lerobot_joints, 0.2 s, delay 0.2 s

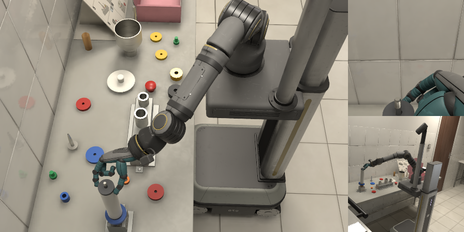R joints -74 37 -17 79 126 -29 -40, 430 522 273, 25 67 -70, 94 -34 1, 26, tips 13 12 104, 13 64 105, 5 38 53. Torso joints 576. Base. Camera 245 921 1214, 3 -54 -84, -100 -4 0
{"j1.pos": -74.0, "j2.pos": 37.2, "j3.pos": -17.0, "j4.pos": 79.4, "j5.pos": 126.0, "j6.pos": -28.9, "j7.pos": -39.6, "grip.pos": 32, "thumb_x.pos": 13.0, "thumb_y.pos": 12.1, "thumb_z.pos": 104.3, "index_x.pos": 12.6, "index_y.pos": 63.7, "index_z.pos": 105.3, "middle_x.pos": 5.3, "middle_y.pos": 37.6, "middle_z.pos": 53.0, "t1.pos": 576.0, "forward.pos": 0.0, "left.pos": 0.0, "turn_left.pos": 0.0}

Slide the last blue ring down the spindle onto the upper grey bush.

{"j1.pos": -78.5, "j2.pos": 29.1, "j3.pos": -22.4, "j4.pos": 90.7, "j5.pos": 123.7, "j6.pos": -26.0, "j7.pos": -36.4, "grip.pos": 62, "thumb_x.pos": 12.9, "thumb_y.pos": -5.5, "thumb_z.pos": 104.4, "index_x.pos": 12.6, "index_y.pos": 83.2, "index_z.pos": 105.4, "middle_x.pos": 5.4, "middle_y.pos": 36.6, "middle_z.pos": 59.0, "t1.pos": 576.2, "forward.pos": 0.1, "left.pos": 0.0, "turn_left.pos": 0.0}
